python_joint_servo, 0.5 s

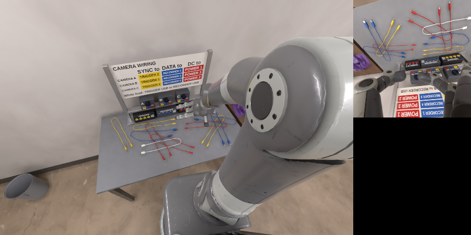R joints 34 -3 24 140 12 21 -113, 495 -52 389, 44 0 -90, 11 99 5, 25, tips 0 -26 158, 30 123 158, 0 23 160, -30 123 158. Torso joints 926. Base. Camera 14 146 988, 61 -9 -79, -14 -99 0
arm.servo_j([0.588, -0.049, 0.417, 2.440, 0.205, 0.363, -1.970])
arm.gripper.move(0.025)
arm.move_thumb(0.000, -0.026, 0.158)
arm.move_index(0.030, 0.123, 0.158)
arm.move_middle(0.000, 0.023, 0.160)
arm.move_ring(-0.030, 0.123, 0.158)
torso.move(0.926)
base.move(0.000, 0.000, 0.000)

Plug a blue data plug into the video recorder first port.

arm.servo_j([0.590, -0.037, 0.425, 2.429, 0.179, 0.362, -1.942])
arm.gripper.move(0.026)
arm.move_index(0.030, 0.125, 0.157)
arm.move_middle(0.000, 0.023, 0.159)
arm.move_ring(-0.030, 0.125, 0.157)
base.move(0.017, 0.000, 0.037)
